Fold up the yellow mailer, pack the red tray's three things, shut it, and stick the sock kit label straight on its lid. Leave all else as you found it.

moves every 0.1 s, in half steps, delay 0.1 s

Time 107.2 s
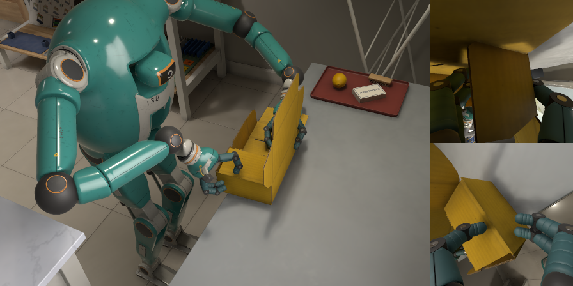C543 R492746475565576508429564471040t500470628i512527631m488527631e396693423 L531754518477547415591480464066t500544646i512456646m488465647e509713631

R520530502484480490500t500503502i500499500m500499500 Lt500499500i500500501m500494500
R520536502481480492500t500503502 Lt500499500i500498501m500495500
R520540502481478495500t500503504 Lt500499500m500496500
R517538499482480497500t500500503i500499500m500499500 Lm500497500
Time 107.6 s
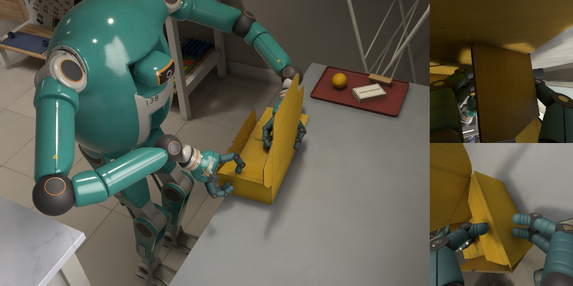C543 R495748476572569511443567452036t500471627i512524630m488525630e395695424 L530754518477547415591480464072t500547645i512458646m488458647e509713631

R513530497482484500500t500504500i500497499m500496499 Lt500499500i500496501
R510520497482486500500t500505497m500495499 Lm500498500
R510516497480486501500t500506497i500497499 Lt500499500
R509516498480486504500t500507498i500497499m500496500e526488500
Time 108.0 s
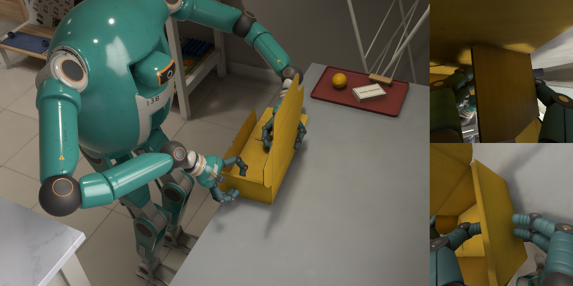C543 R497753476572569511452560436037t500470629i512523630m488524630e397696424 L530754518477547415591481464074t500548645i512458646m488455647e509713631

R510514500480486511500i500497499m500496500 Li500496501
R510514502478486521500t500506499i500497499m500495500
R509512505476486525500t500505499i500497499
R509512508476486525500t500503500i500498500
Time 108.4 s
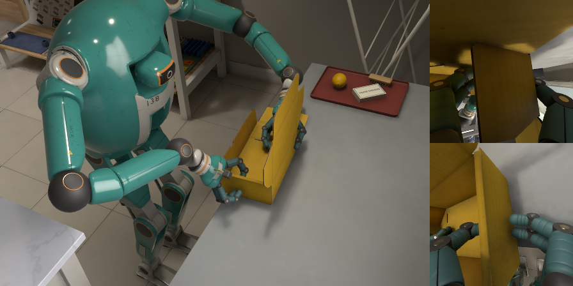C543 R498755476565576508456545423029t500475628i512519629m488522630e405692424 L530754518477547415591480464074t500548645i512458646m488454647e509713631

R510514510476486525500t500501501i500500501m500497500
R509512511478486523500t500499501m500498500
R506512508477492522500i500501501
R507516505474498519500m500499500
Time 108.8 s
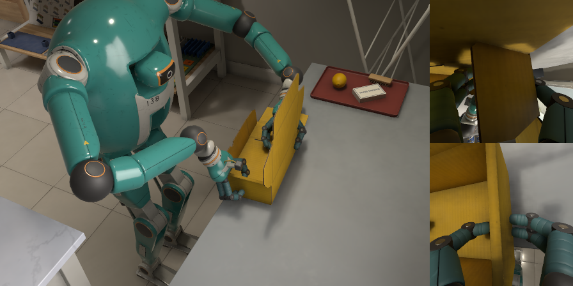C543 R499757477550587499459523412028t500476628i512519629m488522630e418687427 L530754518477547415591480464074t500548645i512458645m488454647e509713631

R505516503474500516500t500499500e557496528
R505516503474500516500i500499500
R504516502474500516500i500499500
R504514502476500515500t500500501
